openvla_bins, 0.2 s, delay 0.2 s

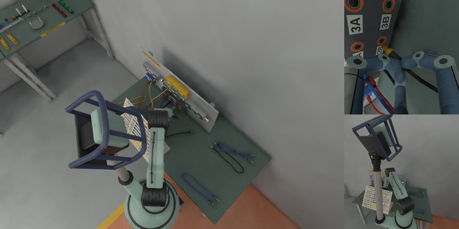R -6 -33 1630, 30 -28 91, -65 64 41, 2, tips 0 -8 130, 9 2 134, -8 2 134. Base. Camera 2278, -2 -43 -90

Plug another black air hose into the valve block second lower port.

130 127 129 121 121 129 0 128 128 128 128 128 128 128 128 128 128 128 128
